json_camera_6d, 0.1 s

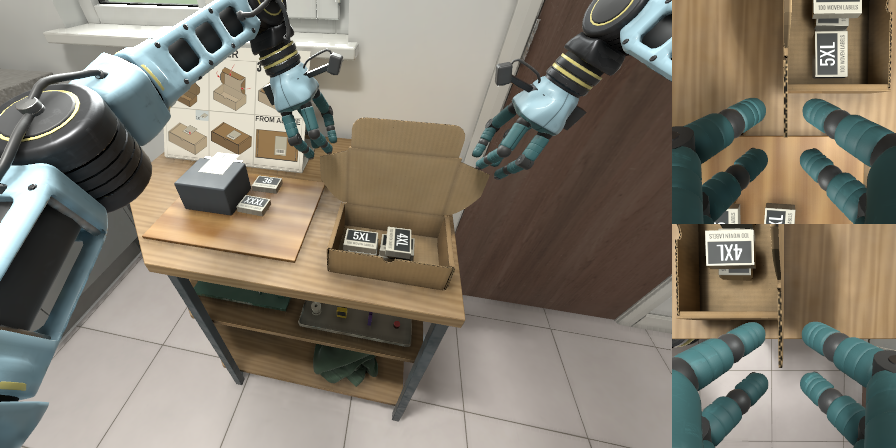R 260 -107 500, -38 62 68, 19 -67 72, 21, tips 19 -19 131, 19 19 131, -19 19 131, -19 -19 131. L -28 -146 542, 39 73 57, -21 67 -71, 21, tips 19 19 131, 19 -19 131, -19 -19 131, -19 19 131. Base. Head 11 43. Camera 459, 0 -73 -68
{"right": {"position": [0.260, -0.107, 0.500], "rotation": [-0.903, -0.408, -0.135, 0.195, -0.668, 0.719], "gripper": 0.021, "thumb": [0.019, -0.019, 0.131], "index": [0.019, 0.019, 0.131], "middle": [-0.019, 0.019, 0.131], "ring": [-0.019, -0.019, 0.131]}, "left": {"position": [-0.028, -0.146, 0.542], "rotation": [0.898, -0.157, -0.410, -0.208, 0.669, -0.713], "gripper": 0.021, "thumb": [0.019, 0.019, 0.131], "index": [0.019, -0.019, 0.131], "middle": [-0.019, -0.019, 0.131], "ring": [-0.019, 0.019, 0.131]}, "base": [0.000, 0.000, 0.000], "head": [0.201, 0.749]}

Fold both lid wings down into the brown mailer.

{"right": {"position": [0.254, -0.094, 0.511], "rotation": [-0.903, -0.408, -0.135, 0.195, -0.668, 0.718], "gripper": 0.022, "thumb": [0.019, -0.019, 0.131], "index": [0.019, 0.019, 0.131], "middle": [-0.019, 0.019, 0.131], "ring": [-0.019, -0.019, 0.131]}, "left": {"position": [-0.021, -0.131, 0.551], "rotation": [0.898, -0.158, -0.410, -0.208, 0.670, -0.712], "gripper": 0.022, "thumb": [0.019, 0.019, 0.131], "index": [0.019, -0.019, 0.131], "middle": [-0.019, -0.019, 0.131], "ring": [-0.019, 0.019, 0.131]}, "base": [0.000, 0.000, 0.000], "head": [0.201, 0.749]}
